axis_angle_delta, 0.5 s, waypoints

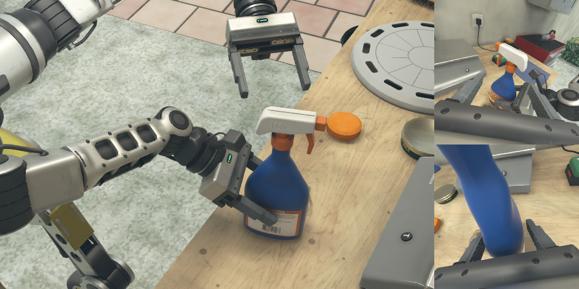R 545 179 76, 78 26 -57, 31 -95 -1, 74. L 494 259 240, 63 -70 -34, -74 -67 0, 88. Camera 772 -346 778, -38 59 -71, 85 53 -1

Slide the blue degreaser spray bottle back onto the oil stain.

right position: 0.0 0.0 -0.2; gripper: 11.0
left position: 0.0 0.0 0.0
